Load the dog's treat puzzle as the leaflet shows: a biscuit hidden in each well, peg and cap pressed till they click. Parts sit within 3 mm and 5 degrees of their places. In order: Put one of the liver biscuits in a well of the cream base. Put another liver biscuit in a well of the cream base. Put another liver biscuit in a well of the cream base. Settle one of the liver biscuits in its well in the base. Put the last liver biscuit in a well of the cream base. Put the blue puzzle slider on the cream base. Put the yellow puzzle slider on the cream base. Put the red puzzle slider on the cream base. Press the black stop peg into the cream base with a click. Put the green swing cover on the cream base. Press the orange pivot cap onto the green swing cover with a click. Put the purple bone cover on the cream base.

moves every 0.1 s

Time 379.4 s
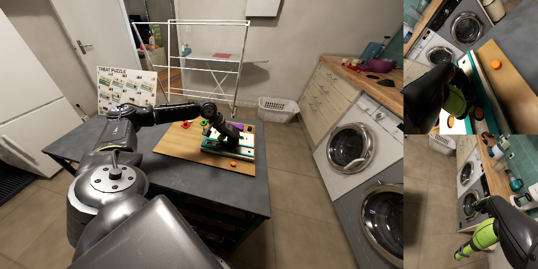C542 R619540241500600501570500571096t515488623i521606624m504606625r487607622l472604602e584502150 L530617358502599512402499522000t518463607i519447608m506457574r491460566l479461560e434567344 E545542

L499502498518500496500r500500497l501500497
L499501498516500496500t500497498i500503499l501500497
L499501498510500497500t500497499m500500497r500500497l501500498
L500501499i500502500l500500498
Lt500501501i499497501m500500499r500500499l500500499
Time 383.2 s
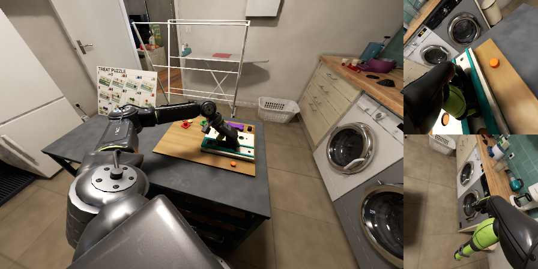C542 R619540241500600501570500571096t515488623i521606624m504606625r487607622l472604602e584502150 L529619358499600500402499522006t517469605i518438606m506457569r490460562l479460556e436569344 E545542

L500500500t501498500i500502500m500500497l500500498
L500499500t500498500i500502500m500500497r500500497l500500498
L500495499t500498500i500502500m500500497r500499497l500499498
L500491499t500498500i500503500m500500497l500499498
L500488500t500498500r500499498l500499498e500494501
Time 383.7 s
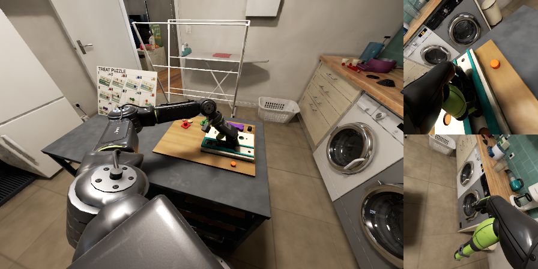C542 R619540241500600500570500571096t515488623i521606624m504606625r487607622l472604602e584502150 L529617358499600500403499522001t518465605i519441606m506457565r490459558l478459553e436568344 E545542

L500486500t500498500i500503500m500499498r500499498l500499498e499493501
L501483501t500497502i500502502m500500510r500501508l500502507
L501484501i500502502
Lt500497501i500503501
Li501504500
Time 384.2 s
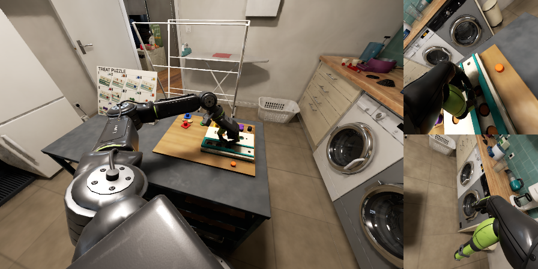C542 R619539241500600501570500571096t515488623i521606624m504606625r487607622l472604602e584502150 L529611359499600500402499522000t518462606i519445608m506457574r490460565l478461559e436566345 E545542

Lt499499500i500502500
L500502499t500511501i499489500
L500506499i498488500
L500508499
L500509499t500503499
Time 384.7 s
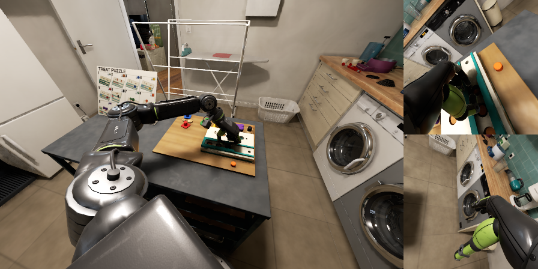C542 R619539241500600501570500571096t515488623i521606624m504606625r487607622l472604602e584502150 L529613358499600500402499522010t518471607i518435608m506457574r490460566l478461559e436567345 E545542

L499506499
L499503499
L500502499
L500505499
L500508500
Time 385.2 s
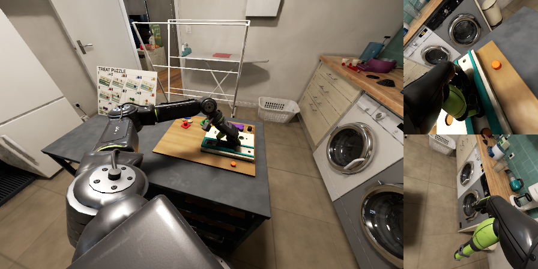C542 R619539241500600501570500571096t515488623i521606624m504606625r487607622l472604602e584502150 L529617358499600500403499522011t518472606i517435608m506457574r490460566l478461559e436568344 E545542

L500508500
L500505499
L499502499
hold
Lt500499500
Lt500495500i501504500
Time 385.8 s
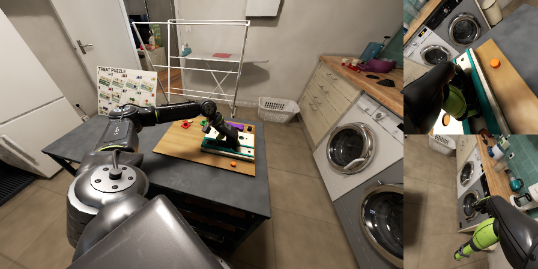C542 R619539241500600501570500571096t515488623i521606624m504606625r487607622l472604602e584502150 L529618358499600500402499522011t518471606i517435607m506457574r490460566l478461559e436568344 E545542

hold
L500501500500500500500i501504500
Lt500498500i500504501
Li500504501
L499500500t500504500i500504500
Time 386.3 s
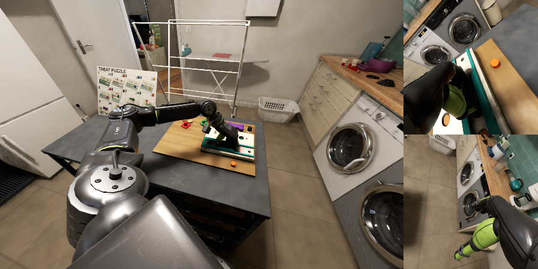C542 R619539241500600501570500571096t515488623i521606624m504606625r487607622l472604602e584502150 L529619358499600500402499522002t518466606i518441608m506457574r490460566l478461559e436568344 E545542

Li501505500
Li501505500
Lt500502501i501505500
Li500503500
Lt500498500i500501499m500500499
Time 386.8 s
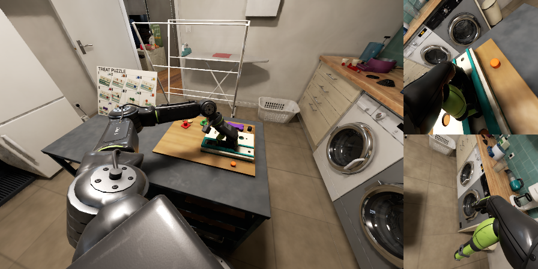C542 R619540241500600501570500571096t515488623i521606624m504606625r487607622l472604602e584502150 L529619358499600500402499522004t518470606i519446608m506457574r490460566l478461559e436568344 E545542

Lt500496499i500503497m500500497r500500498l501500498
Lt501494498i501505496r500500497
Lm500500497l501499497
Lt500496498i501508496m500500497r500500497
Li501508496m500500497r500500497l501500498
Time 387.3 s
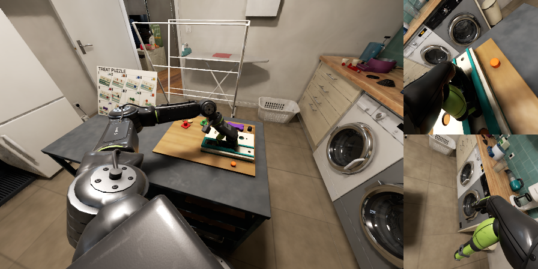C542 R619539241500600501570500571096t515488623i521606624m504606625r487607622l472604602e584502150 L529619358499600500402499522001t518466606i518445608m507457570r490460562l479460556e436568344 E545542

Lm500500497l500500498
Lm500500497r500500497l500500498
hold
Lm500500497r500499497l500499498
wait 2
L501496499m500499498r499499499l500499498
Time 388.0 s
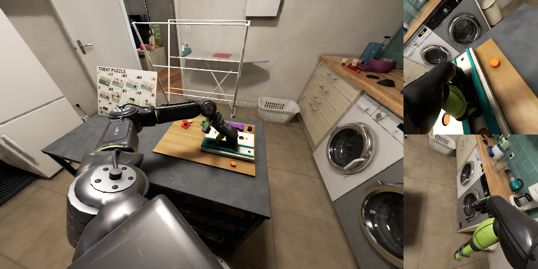C542 R619539241500600501570500571096t515488623i521606624m504606625r487607622l472604602e584502150 L529619358499600500402499522000t518466606i518444609m507457565r491459558l479459553e436568344 E545542

L501492499
L502488499
L503487499m500499499r500499499
L510489497
L517493495
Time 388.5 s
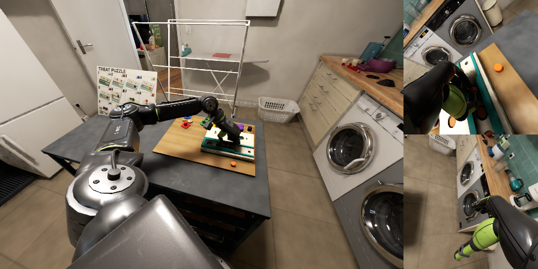C542 R619539241500600501570500571096t515488623i521606624m504606625r487607622l472604602e584502150 L531614358499600500402499522001t518466606i518445609m507455563r490458556l478458551e438568345 E545542

L522497494
L523500494
L517503495
L508505497t499498499i501506497r500499500
L502504499t500499500i501502499
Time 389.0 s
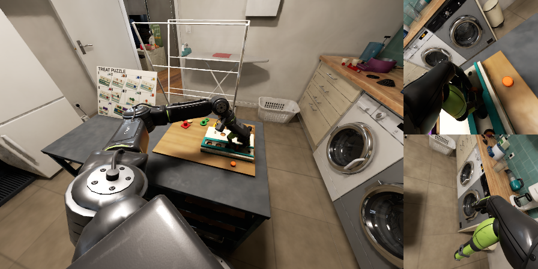C542 R619540241500600500570500571096t515488623i521606624m504606625r487607622l472604602e583502150 L540614355499600500403499522001t518466606i518445609m507455563r490458556l478458551e446570347 E545542

Lt500501500i500499500r500501500
Lt500504500i499497500r500501500
Lt500506500i499495499
Lt499511501i498485499m500501505r500500503l500501504
Lt499507501i498488499m500502507r500501504l500501503
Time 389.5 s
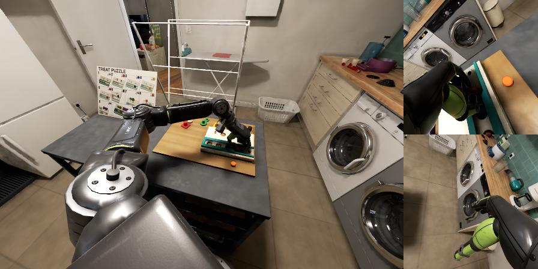C542 R619540241500600500570500571096t515488623i521606624m504606625r487607622l472604602e584502150 L541615355499600500402499522011t518472606i518438608m507455563r490458557l478459551e446570347 E545542

Lt499503500i499493500m500501508r500501508l501502506
Lm500500506l500501503
Li500501500m500500505l500500503
L500499499r500500502l500500502
L503499498
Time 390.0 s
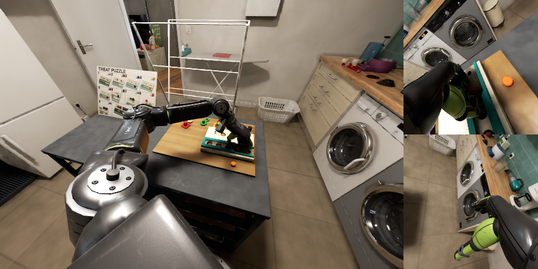C542 R619540241500600501570500571096t515488623i521606624m504606625r487607622l472604602e584502150 L541615355499600500402499522017t517476606i517431608m507457574r490459565l478460557e446570347 E545542

L506500498r500500501
L506500498l500500501
L506500498
L505499497
L505498498
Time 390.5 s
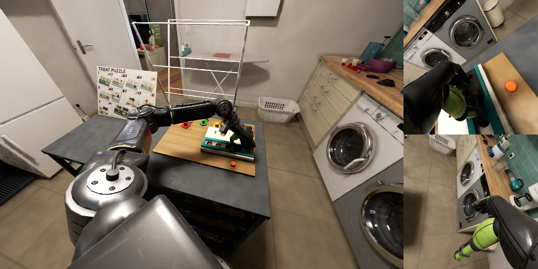C542 R619540241500600501570500571096t515488623i521606624m504606625r487607622l472604602e584502150 L544616355499600500402499522017t517475606i517431608m507457574r490459566l478460559e449571348 E545542

L503493498l501501501
L501488499
L500485499
L500485499
L499491499
